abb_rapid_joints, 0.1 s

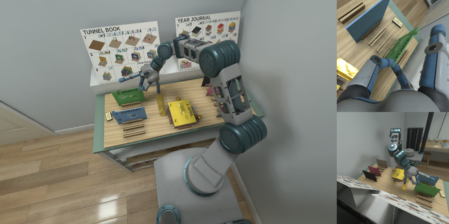R joints 56 -75 43 76 -47 39 54, 556 215 154, -3 59 -81, 100 5 0, 0, tips 0 -8 155, 117 0 145, 0 7 156, -117 0 144. Torso joints 581. Base. Head -10 58. Camera 8 152 738, 52 -9 -85, -17 -99 0
MoveAbsJ [56.0,-75.0,43.0,75.6,-46.7,39.1,53.9], vmax, fine, tool0;
g_MoveTo 0.0;
Set_thumb [0.0,-7.6,155.5];
Set_index [116.7,0.0,144.5];
Set_middle [0.0,7.4,156.3];
Set_ring [-116.8,0.0,143.9];
Set_torso [581.0];
Set_base [0.0,0.0,0.0];
Set_head [-9.9,58.1];

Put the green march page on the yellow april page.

MoveAbsJ [57.6,-73.1,41.1,73.6,-52.4,42.1,57.0], vmax, fine, tool0;
Set_thumb [0.0,16.7,137.3];
Set_index [109.6,0.0,149.5];
Set_middle [0.0,-30.1,123.4];
Set_ring [-109.8,0.0,148.9];
